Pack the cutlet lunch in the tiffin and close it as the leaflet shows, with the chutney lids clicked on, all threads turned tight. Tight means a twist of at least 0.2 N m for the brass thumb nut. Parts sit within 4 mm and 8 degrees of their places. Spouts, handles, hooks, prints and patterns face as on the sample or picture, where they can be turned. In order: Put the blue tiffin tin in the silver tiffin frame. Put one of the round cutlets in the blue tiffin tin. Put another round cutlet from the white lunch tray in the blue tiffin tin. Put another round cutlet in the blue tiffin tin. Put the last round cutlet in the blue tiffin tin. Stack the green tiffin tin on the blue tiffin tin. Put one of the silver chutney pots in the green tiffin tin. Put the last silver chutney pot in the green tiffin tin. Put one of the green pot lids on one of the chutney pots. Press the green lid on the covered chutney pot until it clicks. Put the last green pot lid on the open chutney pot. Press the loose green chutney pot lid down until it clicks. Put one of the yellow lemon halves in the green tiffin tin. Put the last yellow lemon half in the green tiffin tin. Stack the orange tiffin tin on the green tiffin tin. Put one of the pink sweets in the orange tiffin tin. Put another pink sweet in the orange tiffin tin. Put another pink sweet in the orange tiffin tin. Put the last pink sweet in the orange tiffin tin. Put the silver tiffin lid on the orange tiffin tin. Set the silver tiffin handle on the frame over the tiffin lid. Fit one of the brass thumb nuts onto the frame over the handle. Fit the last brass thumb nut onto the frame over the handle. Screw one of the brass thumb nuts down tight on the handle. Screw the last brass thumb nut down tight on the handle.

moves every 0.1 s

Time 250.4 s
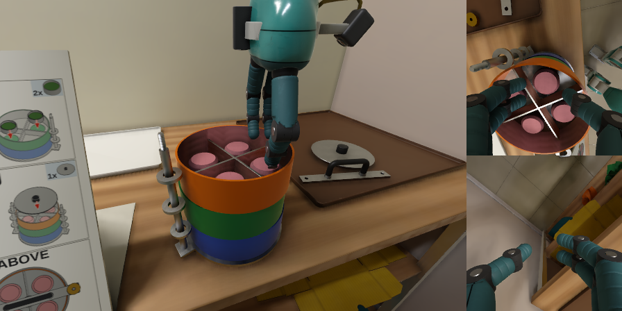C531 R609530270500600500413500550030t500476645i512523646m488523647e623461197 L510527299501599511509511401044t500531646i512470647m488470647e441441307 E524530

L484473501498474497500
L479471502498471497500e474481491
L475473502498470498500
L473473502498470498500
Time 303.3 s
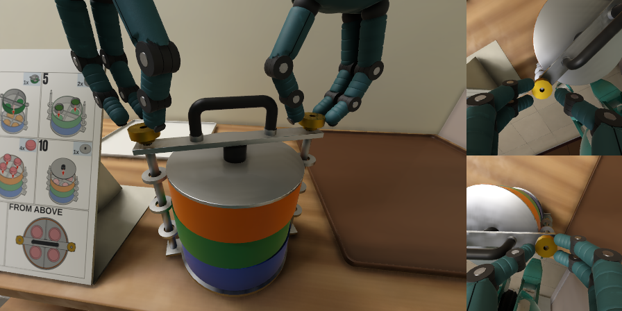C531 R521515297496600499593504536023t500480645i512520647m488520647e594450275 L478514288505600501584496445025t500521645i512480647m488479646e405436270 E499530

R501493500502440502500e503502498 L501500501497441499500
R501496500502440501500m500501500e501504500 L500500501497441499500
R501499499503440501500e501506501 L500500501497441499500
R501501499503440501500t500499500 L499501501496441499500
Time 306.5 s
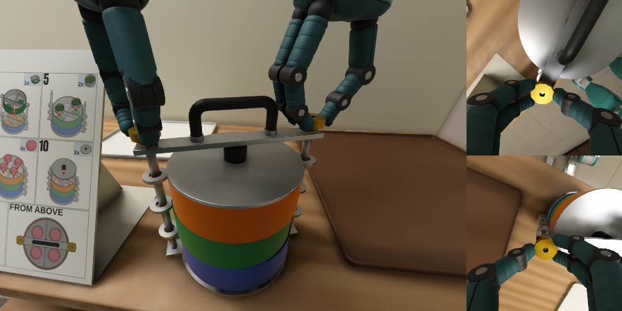C531 R522517298496600499402495479019t500482645i512518646m488517647e596460275 L478518288498600504545504411019t500518645i512482646m488481646e408439273 E499530

R500501498500555500500t500507497i500494498m500493498 L499501500500556500500
R500501498500555500500t500507498i500495498e500493499 L499501500500556500500e493507499
R500500498500555499500i500494499 L499501500500556500500
R499500498500555500500t500508497i500493498m500492497 L499501500500556500500
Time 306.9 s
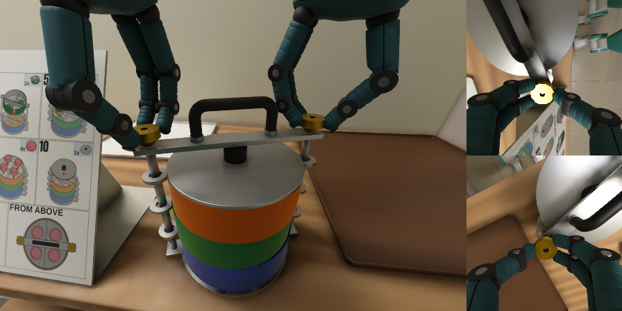C531 R522517297496600503418496557019t500482645i512518646m488517647e596458275 L478518288502600504465504406019t500518645i512482646m488481646e405443272 E499530

R499500498500555500500t500509497m500491497 L499501501500556500500e494508500
R499500499500555500500 L499501501500556500500
R498501499500555500500e494493502 L500501501500553500500
R498500499500555500500 L500501500500534500500
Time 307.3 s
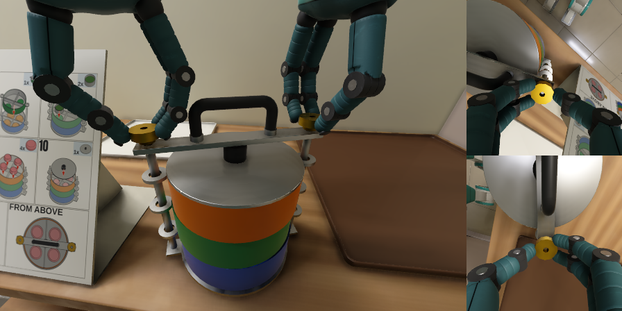C531 R521517297499600504485496599018t500482645i512518646m488517647e595456276 L477518288504600502408504461019t500518645i512482646m488482646e403446272 E499530

R498500500500555500500
R498500500500555499500
R498500500500555499500
R499501501501555500500t500507498m500493498e495494501
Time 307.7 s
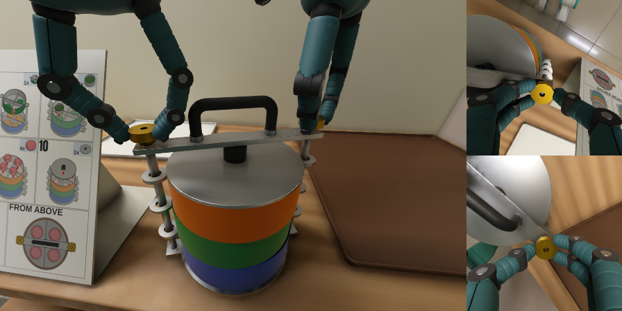C531 R521517297503600503562496578018t500482645i512518646m488517647e592454277 L477518288504600501404504471019t500518645i512482646m488481646e403447272 E499530

R499500501501555500500t500508497m500492497
R499500501500555500500
R499501501500551500500t500506498i500495498m500494498
R500500501500532500500
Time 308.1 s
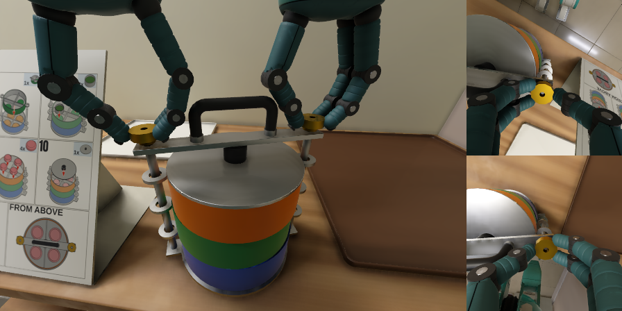C531 R521517297504600500599496511018t500482645i512518646m488517647e590452277 L477518288504600501404504471019t500518645i512482646m488482646e403447272 E499530

R500500500500512500500
hold
hold
R500500500500500503500t500504499i500496499m500495499
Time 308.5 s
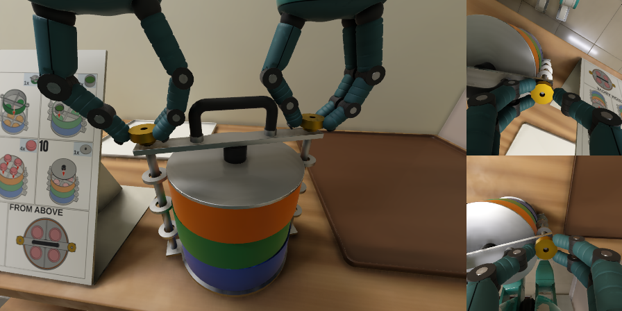C531 R521517297504600500600496500019t500482645i512518646m488517647e590452277 L477518288504600501404504471019t500518645i512482646m488481646e403447272 E499530

R501498500500496506500t500501500i500499500m500498500
R501496500500477507500t500499500i500501500m500501500
R501493500500457506500t500498500i500502500m500502500e510501495
R501491500501447504500m500502499
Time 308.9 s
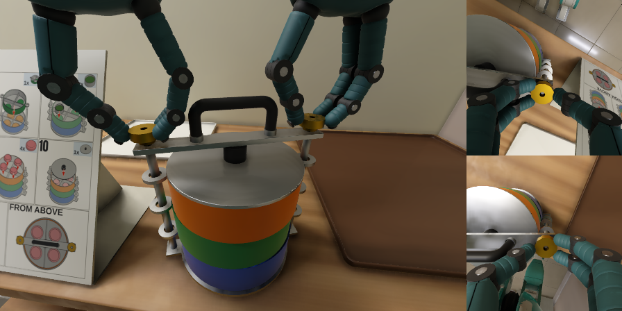C531 R521515297496600499594504533022t500480646i512520647m488519647e595454275 L477518288504600501404504471019t500518645i512482646m488481646e403447272 E499530

R500492499502445502500 Lt500494498i500504499m500506498
R501497499502445500500t500499500m500502500 Lt500498499i500501499m500502499
R501499500503444500500 L500499499499496499500t500501500i500499500m500499500
R501500500503445501500t500499500m500501500 L500496499499478499500t500502500i500498500m500498500
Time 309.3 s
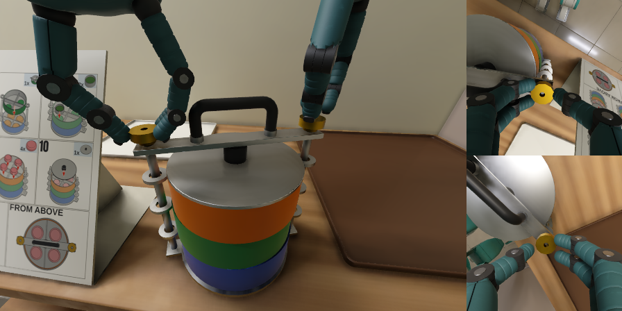C531 R521513297495600499540503591024t500479646i512520646m488520647e596456275 L477518288505600501405505469021t500519645i512481646m488480646e402447272 E499530

R501500499502445501500e501503500 L501493499498457499500e501490497
R501500500502444501500 L501491499497447499500e502486496
R501500500503444501500 L500493500497445499500t500501500e502488497
R501501500503445501500 L500496500497445499500t500501500e502491498
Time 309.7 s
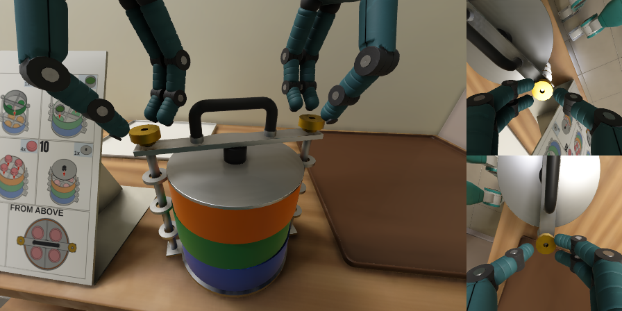C531 R522513297494600499460499592025t500478646i512520646m488521646e596457275 L478515288505600501448503414023t500520645i512480646m488479646e403442271 E499530

R501501501502445500500 L501499500497444499500t500501500e502493499
R500500501503445500500 L501499500497444499500
R500501501503445501500 L501500500497445499500t500501500
R500500501502444501500 L501499501497445500500e504491498
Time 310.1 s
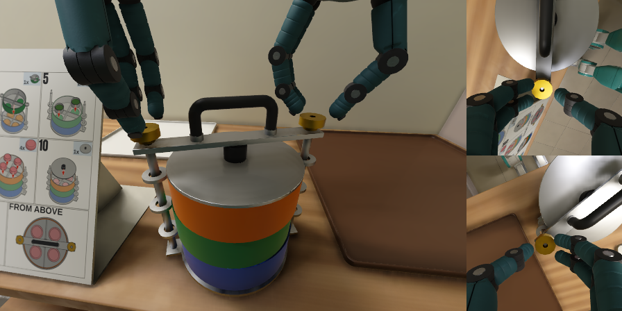C531 R522513297495600499406495534025t500478646i512520646m488521646e597460275 L478515288506600501528499404024t500521645i512480646m488479646e404439270 E499530

R500500501502444501500 L501500501497445500500
R500500501503445501500 L501500501497445499500
R500501501503445500500e499503501 L501501500497445499500e504491498
R499500501503445500500 L501500501497445499500
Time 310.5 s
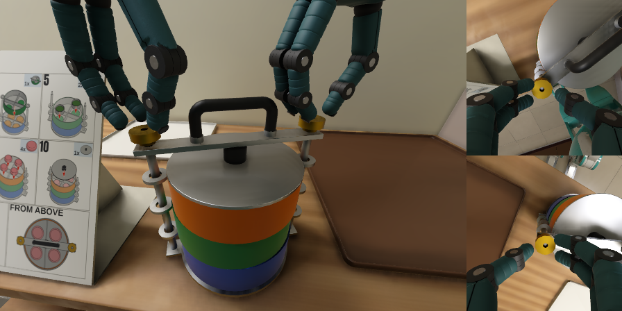C531 R522514298495600499411495454025t500478646i512520646m488521646e596462275 L478515288505600501589496455025t500522645i512480646m488479646e406436270 E499530

R499500501502444501500 L501500501497445499500
R499502500502444501500 L500501501497444500500e505490498
R499503500503445501500 L500499501497444500500
R499505500503445501500e499504501 L499499501497445499500
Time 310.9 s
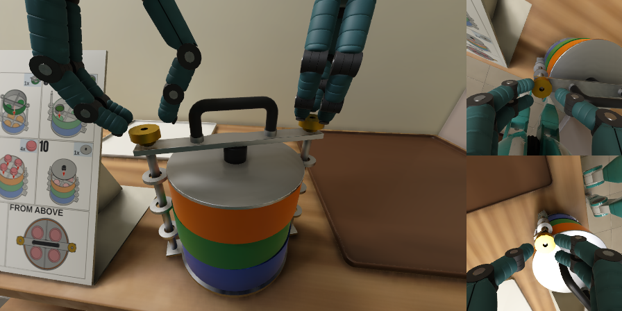C531 R521514298495600499474498404025t500478646i512520646m488521646e596464276 L479515288505600501594495535025t500522645i512480646m488479646e408431269 E499530

R499506500503445501500e499503501 L499500501497445499500
R499506500503444500500 L499500501497445499500
R499505500502448500500t500505500i500496500m500496500 L499501501497445499500e507488496
R499503500500468498500t500506500 L499502500497445500500
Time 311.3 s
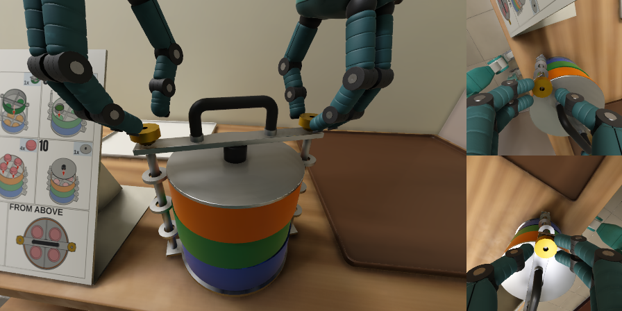C531 R521516298495600499551502414024t500479646i512520646m488520646e595466276 L478515289506600501538497592025t500522645i512480646m488479646e409427267 E499530

R500501500499488496500i500501500m500496500 L499503500497445500500
R499501500499498495500t500502499i500498499m500499500 L499505500497445499500
R499501501498504495500t500506497i500495498m500498499 L499506500497445499500e508490497
R501501501499523497500t500507497i500492498m500496499 L500506500497444499500e512488497
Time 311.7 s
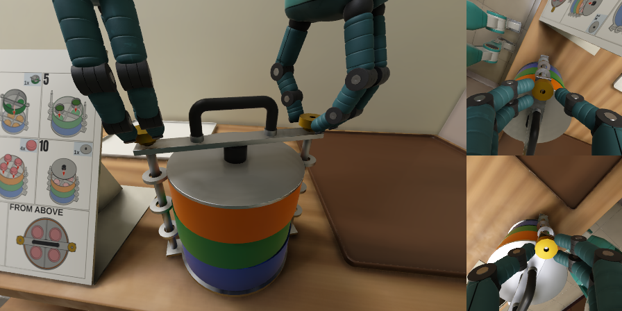C531 R521517298502600497558496419021t500482646i512520647m488519647e591465278 L478517289505600501459502591025t500522645i512480646m488479646e412423266 E499530

R502501500500543499500i500493498m500495498 L500505500497448499500t500497500i500503500m500504500
R502501500500553500500i500493498 L500503499497468500500t500496500i500499500
R502501500500555500500t500508497i500493498m500495498 L500501500497488501500m500504500
R502501500500556500500t500509497i500492498m500494498e506496497 L500500501498498501500t500499500i500500501m500501500
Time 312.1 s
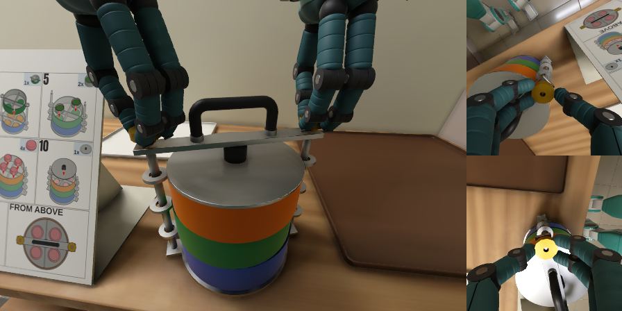C531 R521517298499600496491496400020t500482645i512519647m488518646e593465277 L477518289505600499420504560022t500520646i512480646m488481647e415420265 E499530

R502501499500556500500t500508497i500493498m500495499 L500500500498504501500t500496498i500504499m500504498
R502501499500555500500t500509497i500492498 L501501500499523501500t500493497i500507498m500506497
R502501499500555499500m500494498 L501501501500544501500t500496499i500504499m500504499
R501501498500555499500t500510497 L501501501500553501500t500495498
